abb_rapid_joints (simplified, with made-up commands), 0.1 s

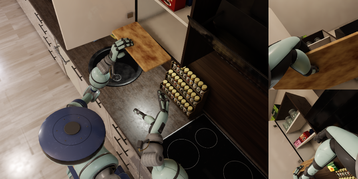R joints 101 50 -17 125 -96 67 -69, 306 -130 792, 11 99 -6, 91 -8 41, 96, tips 15 -12 123, 21 106 124, 4 106 125, -13 107 122. L joints 42 36 6 132 22 -27 25, 492 277 681, 93 -26 25, 26 2 -96, 9, tips 15 -32 125, 21 -57 125, 5 -56 126, -12 -57 122. Torso joints 498. Camera -54 -583 1639, 33 51 -80, 83 -55 -1
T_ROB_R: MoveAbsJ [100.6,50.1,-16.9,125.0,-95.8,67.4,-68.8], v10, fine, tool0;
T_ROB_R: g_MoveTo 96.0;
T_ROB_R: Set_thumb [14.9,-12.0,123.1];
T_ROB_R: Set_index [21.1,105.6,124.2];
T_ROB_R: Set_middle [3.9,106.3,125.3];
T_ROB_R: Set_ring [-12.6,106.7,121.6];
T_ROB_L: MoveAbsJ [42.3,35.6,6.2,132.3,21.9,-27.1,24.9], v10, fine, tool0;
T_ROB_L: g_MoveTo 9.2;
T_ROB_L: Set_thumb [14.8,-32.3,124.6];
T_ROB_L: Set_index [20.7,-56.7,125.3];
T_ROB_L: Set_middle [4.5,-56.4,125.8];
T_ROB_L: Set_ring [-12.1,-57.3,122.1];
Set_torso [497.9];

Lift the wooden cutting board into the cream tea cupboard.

T_ROB_R: MoveAbsJ [100.7,50.1,-16.9,125.1,-95.7,67.4,-68.7], v10, fine, tool0;
T_ROB_L: MoveAbsJ [42.4,35.4,6.4,132.4,21.8,-27.1,25.0], v40, fine, tool0;
T_ROB_L: g_MoveTo 0.0;
T_ROB_L: Set_thumb [16.8,-55.2,116.6];
T_ROB_L: Set_index [20.1,-44.7,120.4];
T_ROB_L: Set_middle [4.7,-48.7,122.0];
T_ROB_L: Set_ring [-11.8,-54.0,120.8];
